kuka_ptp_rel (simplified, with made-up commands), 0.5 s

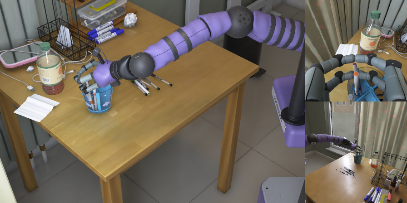R joints -86 67 45 50 70 -51 -6, 4 854 144, 34 82 -45, 93 -36 6, 0, tips 18 -8 130, 18 5 130, -18 10 130, -18 -11 130. Torso joints 396. Camera -1167 592 1049, 76 2 -65, 1 -100 -2

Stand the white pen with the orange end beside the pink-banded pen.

PTP_REL {A1 -0.01, A2 0.06, A3 -0.02, A4 -0.03, A5 -0.06, A6 0.03, A7 0.05}
GRIP(19.5)
SET_thumb({thumb_x 0.0, thumb_y -12.0, thumb_z 2.0})
SET_index({index_x 0.0, index_y 15.0, index_z 2.6})
SET_middle({middle_x 0.0, middle_y 12.2, middle_z 1.6})
SET_ring({ring_x 0.0, ring_y -10.7, ring_z 1.5})
